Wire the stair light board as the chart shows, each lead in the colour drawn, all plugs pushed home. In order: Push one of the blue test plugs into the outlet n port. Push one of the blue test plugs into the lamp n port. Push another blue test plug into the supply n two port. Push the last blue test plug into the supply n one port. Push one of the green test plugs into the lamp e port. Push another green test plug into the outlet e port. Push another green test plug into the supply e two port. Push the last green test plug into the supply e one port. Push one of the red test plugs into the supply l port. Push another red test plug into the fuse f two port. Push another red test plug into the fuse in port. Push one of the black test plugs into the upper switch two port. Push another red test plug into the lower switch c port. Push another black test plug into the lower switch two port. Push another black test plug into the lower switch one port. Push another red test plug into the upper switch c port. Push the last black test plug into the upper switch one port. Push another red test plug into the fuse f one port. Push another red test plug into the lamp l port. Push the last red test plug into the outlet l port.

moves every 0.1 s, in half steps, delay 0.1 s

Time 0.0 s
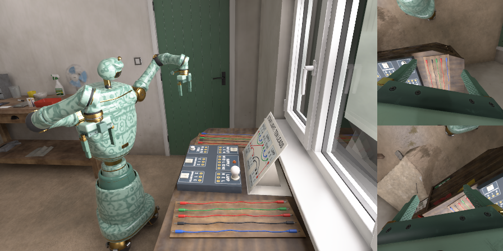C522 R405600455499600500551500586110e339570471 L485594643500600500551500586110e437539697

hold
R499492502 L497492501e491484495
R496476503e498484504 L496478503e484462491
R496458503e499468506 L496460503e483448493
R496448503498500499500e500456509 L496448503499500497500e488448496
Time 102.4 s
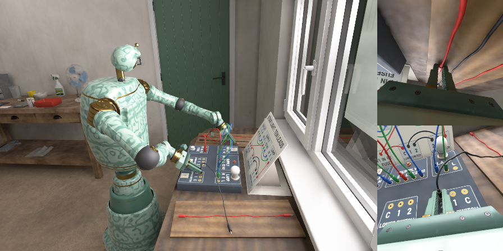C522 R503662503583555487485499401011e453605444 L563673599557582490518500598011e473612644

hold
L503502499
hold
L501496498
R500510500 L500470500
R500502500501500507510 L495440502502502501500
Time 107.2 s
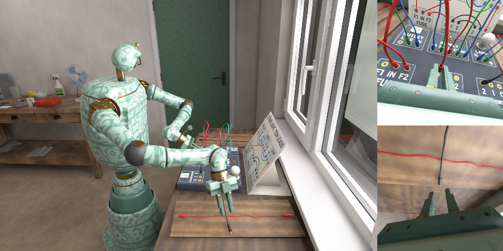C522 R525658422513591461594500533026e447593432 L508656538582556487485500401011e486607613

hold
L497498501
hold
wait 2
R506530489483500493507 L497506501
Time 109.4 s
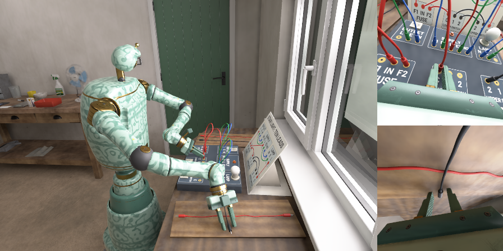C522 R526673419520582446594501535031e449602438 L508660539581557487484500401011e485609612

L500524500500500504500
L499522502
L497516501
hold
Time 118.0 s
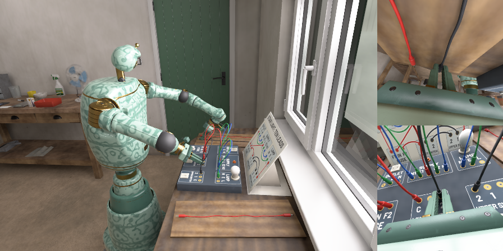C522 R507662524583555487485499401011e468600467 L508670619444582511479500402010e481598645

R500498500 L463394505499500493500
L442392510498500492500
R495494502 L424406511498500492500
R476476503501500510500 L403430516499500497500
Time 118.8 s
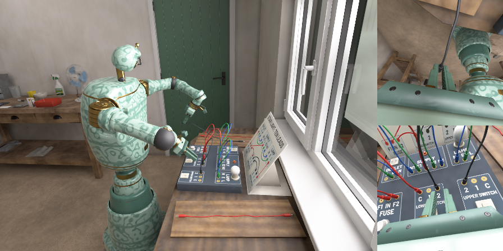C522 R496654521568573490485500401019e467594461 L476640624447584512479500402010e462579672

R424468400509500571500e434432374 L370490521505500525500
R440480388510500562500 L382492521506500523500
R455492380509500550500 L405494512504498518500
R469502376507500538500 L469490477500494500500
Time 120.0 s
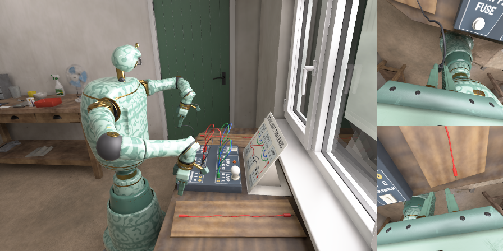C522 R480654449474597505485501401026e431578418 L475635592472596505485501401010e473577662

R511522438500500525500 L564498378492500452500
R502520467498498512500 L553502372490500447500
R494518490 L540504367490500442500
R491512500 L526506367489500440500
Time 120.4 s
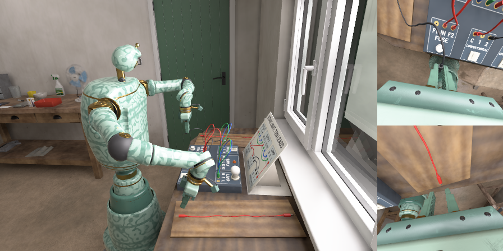C522 R482658438460591507485501401026e438581423 L488636566506600500485501401010e487577642

R492506502500500500500 L522508366489500435500
L524514367490500431500e519514347
L531520376487500427500e503528352
L555540416485502426500
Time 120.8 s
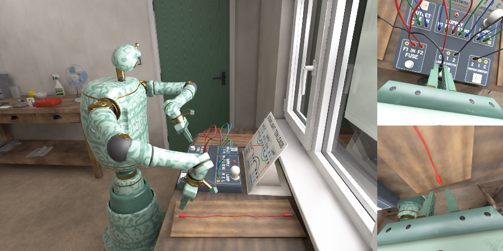C522 R481660438460591507485501401026e437582422 L494639535555583493486501401010e493579604

L573558462487502432500
L566564495491502450500
L545560506494502469500
L520546506
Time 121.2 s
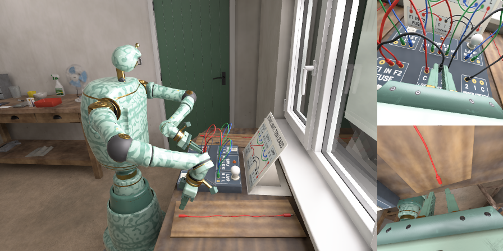C522 R481660438460591506485500401026e437582422 L506650531580559488485500401010e492589598

L504530505500502496500
L501518503
L499510502
L500504500
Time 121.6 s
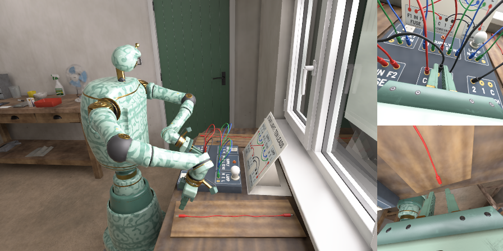C522 R481660438460591506485500401026e437582422 L507656531582556487484500401010e490594598

hold
L499500502
hold
hold
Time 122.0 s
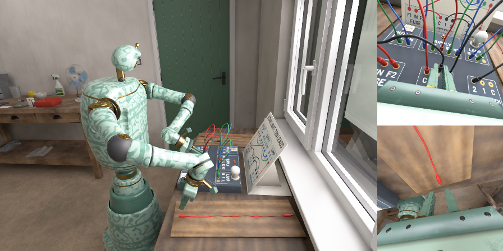C522 R481660438460591506485500401026e437582422 L507656531582556487484500401010e490594598

hold
hold
L497500501
hold
hold
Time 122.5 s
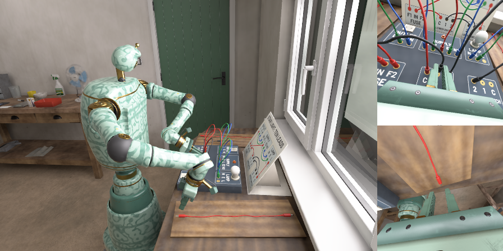C522 R481660438460591506485500401026e437582422 L507656531582556487484500401010e490594598

hold
hold
hold
R497526501501492519500 L499504502
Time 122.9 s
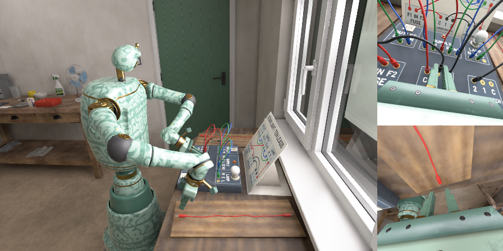C522 R481660438460591506485500401026e437582422 L507656531582556487484500401010e490594598

R496552500503484536500 L496510503499500502500
R499560502502486530500 L499518502
R499550502501492514500 L499518502
R497536501 L497512501
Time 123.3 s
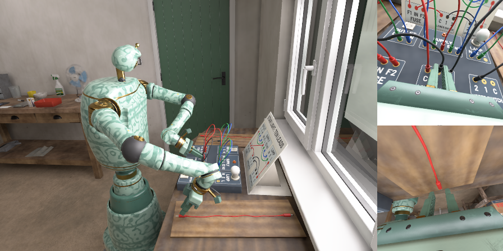C522 R481668438444583504492500400026e447589431 L507658532581557487484499401010e490595598

R497524501 L497510501
R500514500
hold
hold
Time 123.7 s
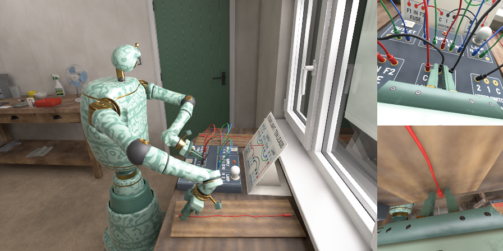C522 R480673438443582504494500400026e449593434 L507660532582556486484499401010e490597598

hold
hold
R500502500500500500489 L500514500
R500498500500500500474 L500524500501500503500
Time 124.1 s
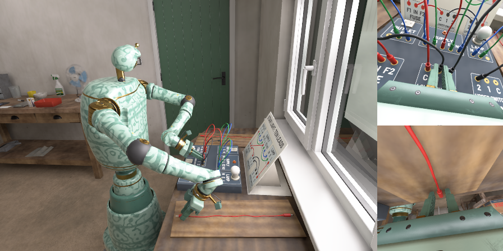C522 R480673438442582504494500400026e449593434 L507660532582556486484499401010e490597598

L499526502
L499520502
hold
hold
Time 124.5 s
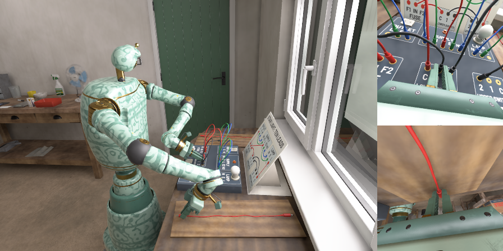C522 R480673438442582504494500400010e449592434 L507662531582555486484499401010e489598598

hold
hold
L497508501
L497500501501500507510e503488499
L497500501500500504509
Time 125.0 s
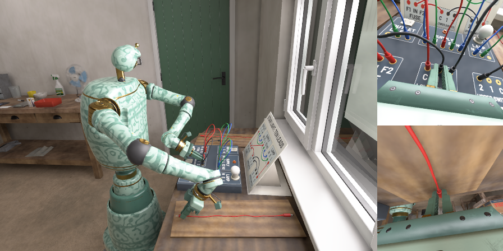C522 R480673438442582504494500400010e449592434 L507662531582556486484499401010e489598598

hold
hold
L496494503501500503500
L478474504501500510500
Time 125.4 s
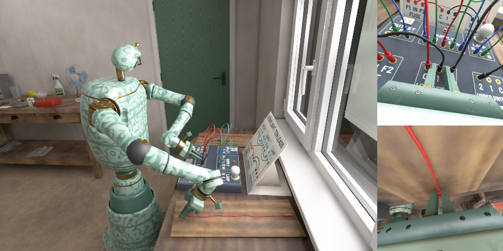C522 R480673438442582504494500400010e449592434 L506662532581557486484499401019e489597598

L456456510500496521500
L446454532487476536500
L450462555474452548506e510480553
L461472568466434550500
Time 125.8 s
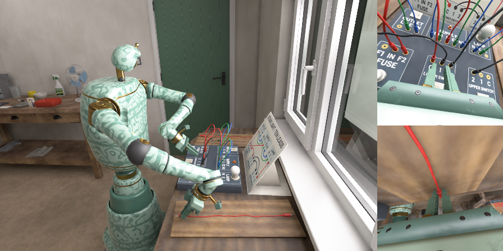C522 R480673438442582504494500400010e449592434 L498654536570571491496492400023e491594602

L473480572464424546500
L482486572466418538500
L486488572466414534500
L490488574467412528500
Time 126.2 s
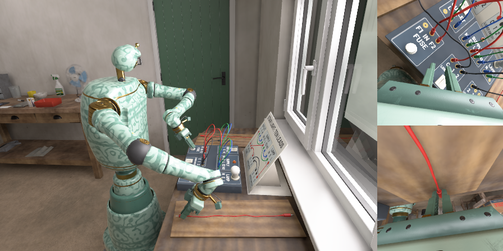C522 R480673438442582504494500400010e449592434 L493650551546589502552475418025e492590616

L495486577471410521500
L503486579473408513500
L510484578475406505500
L516482584477406497500
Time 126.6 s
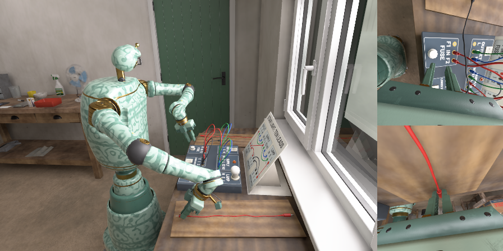C522 R480673438442582504494500400010e449592434 L493648566532595506592471473025e489585632

L522480589480406491500
L526480591482406488500e466480572
L529480589481406485500
L530484580482408483500
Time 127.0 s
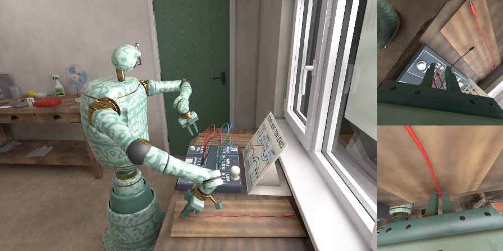C522 R480673438442582504494500400010e449592434 L498644585531594513585466540025e483580648

L532490567482408483500
L538498552482408483500
L544504540480406482500
L553510528481408481500
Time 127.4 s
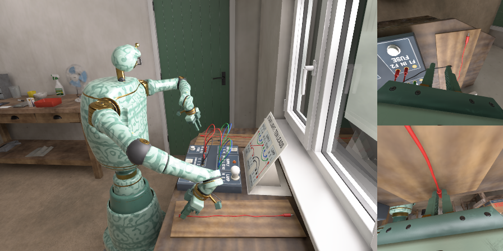C522 R480673438442582504494500400010e449592434 L507643599531593522528469591025e477577657

L563516523481408481500
L570524517482408479500
L576528516483408477500
L579532513483410477500
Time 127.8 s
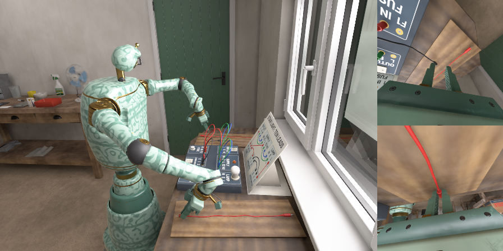C522 R480673438442582504494500400010e449592434 L519647602527592528469481593025e479578654

L579534513483414477500
L568534514486432479500
L551532514491452484500
L529526513496476491500
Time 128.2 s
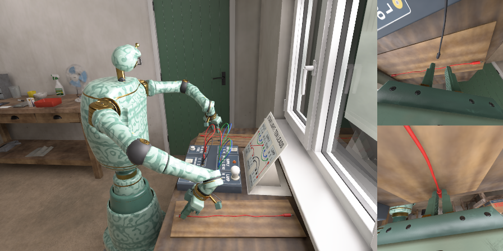C522 R480673438442582504494500400010e449592434 L534654606523591533422497563025e484581647

L514518512
L505510507
L502506505
hold
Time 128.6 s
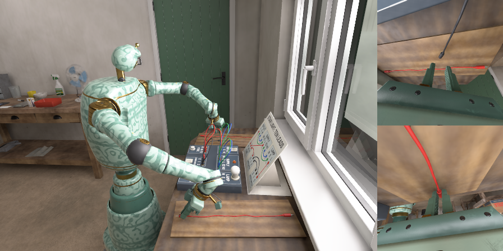C522 R480673438442582504494500400010e449592434 L538657608523591534418500557025e484584645

hold
hold
L505532507490512506500
L510564515484522512500
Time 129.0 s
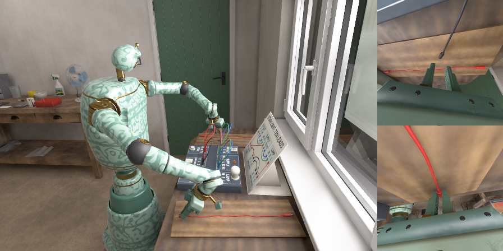C522 R480673438442582504494500400010e449592434 L538658608524591533419500558025e484584645

L508574515487520511500
L503562506493510505500
L500544500
L500528500498502499500
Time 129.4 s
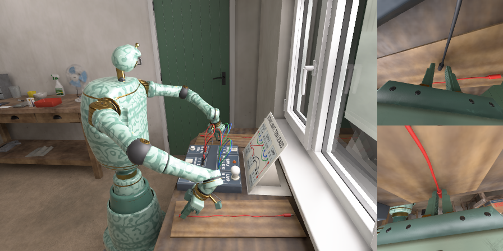C522 R480673438442582504494500400010e449592434 L539672610520595523426499567025e482591646

L499514502
L499508502
hold
hold
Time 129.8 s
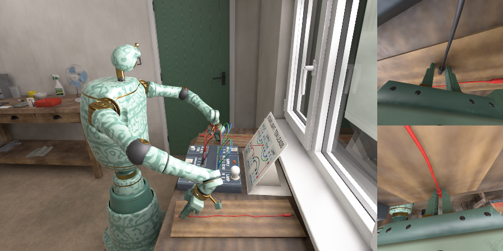C522 R480673438442582504494500400010e449592434 L539674610521595522426500568025e481593646

hold
hold
hold
L500496504500500500489
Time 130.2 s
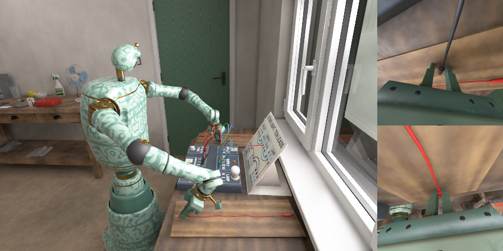C522 R480673438442582504494500400010e449592434 L539674610521595522426500568025e481593646

L499486506500500500474
L499484506
L499486502
L498468499
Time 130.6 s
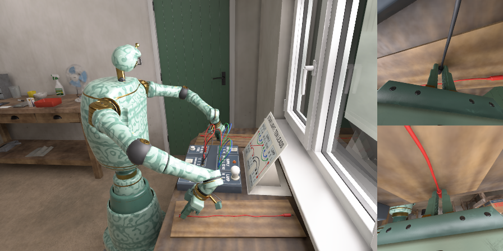C522 R480673438442582504494500400010e449592434 L539672611521595522426500568011e481592647

L494440499502502501500
L483412498504514500500
L468396492511528501500
L449398484521554502500
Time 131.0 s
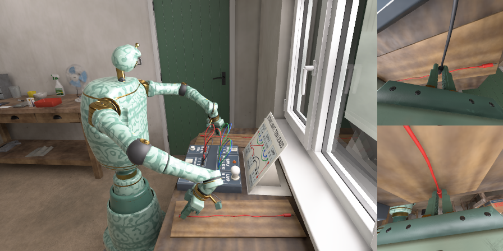C522 R480673438442582504494500400010e449592434 L537659610523595523431499572010e480587651

L436410475529576504500e489452524
L432424470536586506500e495456513
L434432467537586507500
L436442463538586509500
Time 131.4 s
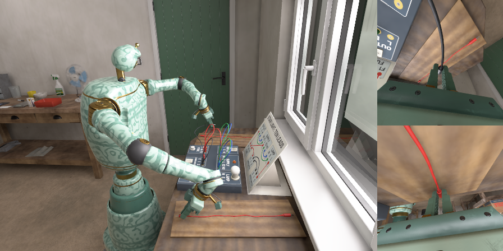C522 R480673438442582504494500400010e449592434 L525640605535590527477480595010e478577656

L440446459538586509500
L448450454539588512500
L454454446538588514500
L462458432537588515500
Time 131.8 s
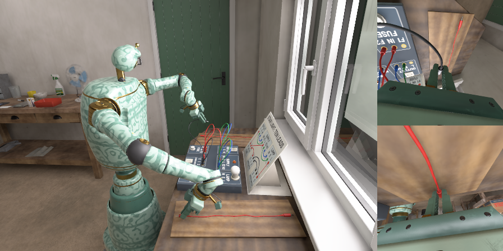C522 R480673438442582504494500400010e449592434 L513629596546585525537456582010e479571654

L466460416537586515500
L469464402537586515500
L471472394537586515500
L474480393536586513500
